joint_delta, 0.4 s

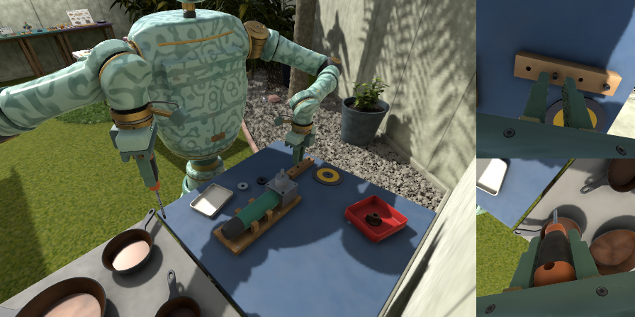R joints 91 65 -69 120 146 -135 -136, 399 -308 271, -1 -3 -100, 88 -47 1, 30. L joints 65 49 -82 122 97 -105 112, 369 192 56, 0 0 -100, -11 99 0, 17. Torso joints 347. Base. Camera 830 -385 585, -67 46 -58, 60 80 -5

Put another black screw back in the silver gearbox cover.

R500500500500500500500470 L492498499493488507494500 B500500500
